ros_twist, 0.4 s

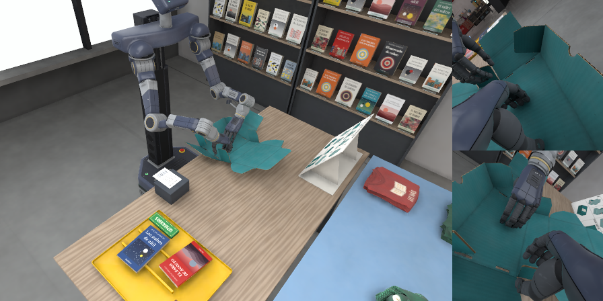R 568 -150 65, 0 0 -100, 23 97 0, 36, tips 15 22 124, 21 72 126, 4 72 125, -12 73 122, -28 75 109. L 509 15 17, 1 0 -100, -5 100 0, 69, tips 15 -4 125, 21 -88 126, 4 -90 125, -12 -92 122, -28 -93 108. Base. Camera 1273 -1070 1088, -44 61 -66, 77 63 7

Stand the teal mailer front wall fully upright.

right_twist: {linear: {x: 0.001, y: 0.001, z: -0.001}, angular: {x: 0.00, y: 0.00, z: 0.00}}
right_gripper: {position: 0.025}
right_thumb: {thumb_x: 0.000, thumb_y: 0.012, thumb_z: 0.000}
right_index: {index_x: 0.000, index_y: -0.016, index_z: 0.001}
right_middle: {middle_x: 0.000, middle_y: -0.012, middle_z: 0.000}
right_ring: {ring_x: 0.000, ring_y: -0.014, ring_z: 0.000}
right_little: {little_x: 0.000, little_y: -0.013, little_z: 0.000}
left_twist: {linear: {x: 0.000, y: 0.000, z: 0.000}, angular: {x: 0.00, y: 0.00, z: 0.00}}
left_gripper: {position: 0.071}
left_thumb: {thumb_x: 0.000, thumb_y: 0.000, thumb_z: 0.000}
left_index: {index_x: 0.000, index_y: 0.000, index_z: 0.000}
left_middle: {middle_x: 0.000, middle_y: 0.000, middle_z: 0.000}
left_ring: {ring_x: 0.000, ring_y: 0.000, ring_z: 0.000}
left_little: {little_x: 0.000, little_y: 0.000, little_z: 0.000}
cmd_vel: {linear: {x: 0.000, y: 0.000}, angular: {z: 0.000}}
